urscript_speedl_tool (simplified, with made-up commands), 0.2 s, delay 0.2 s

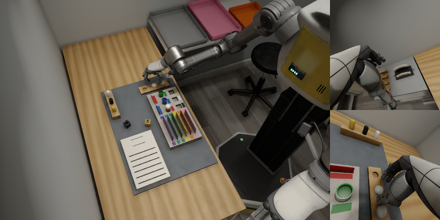R -58 1096 946, -2 100 -3, -98 -1 17, 44, tips 14 21 134, 26 81 136, 7 81 135, -11 43 71. L 234 599 141, 0 100 0, 81 0 59, 104, tips 9 10 133, 25 -112 135, 7 -113 135, -11 -113 131. Base. Camera 1156, 0 82 57, 100 0 0

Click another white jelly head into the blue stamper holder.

right: speedl(in_tool([0.000, 0.000, 0.000, 0.00, 0.00, 0.00]), a=5)
right: rq_move(147)
right: set_thumb([0.000, 0.000, 0.000])
right: set_index([0.000, 0.000, 0.000])
right: set_middle([0.000, 0.000, 0.000])
right: set_ring([0.000, 0.000, 0.000])
left: speedl(in_tool([0.000, 0.000, 0.000, 0.00, 0.00, 0.00]), a=5)
left: rq_move(0)
left: set_thumb([0.000, 0.000, 0.000])
left: set_index([0.000, 0.000, 0.000])
left: set_middle([0.000, 0.000, 0.000])
left: set_ring([0.000, 0.000, 0.000])
set_base([0.000, 0.000, 0.00])
